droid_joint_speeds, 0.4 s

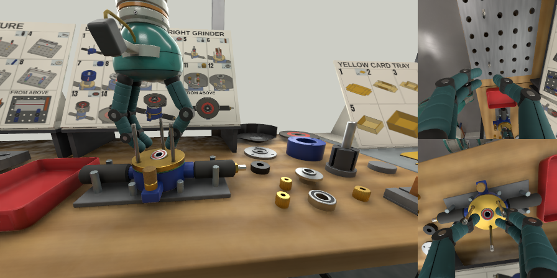R joints 126 36 -85 101 102 -81 11, 421 46 82, 0 0 -100, 17 98 0, 27, tips 0 -22 145, 12 22 147, -12 21 147. L joints 115 118 -75 113 -69 99 14, 373 452 195, 0 0 -100, 98 -17 0, 19, tips 0 19 145, 12 -18 146, -12 -18 147. Torso joints 395. Base. Head -6 16. Camera 190 -10 148, 96 -10 -27, -11 -99 0

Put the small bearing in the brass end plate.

[0.00, 0.05, 0.02, 0.01, 0.03, -0.02, -0.04, 0.91, 0.000, 0.009, 0.000, 0.000, -0.014, 0.000, 0.000, -0.011, 0.000, 0.00, 0.00, 0.00, 0.00, 0.00, 0.00, 0.00, 0.85, 0.000, 0.000, 0.000, 0.000, 0.000, 0.000, 0.000, 0.000, 0.000, 0.000, 0.000, 0.000, 0.000, 0.00, 0.00]
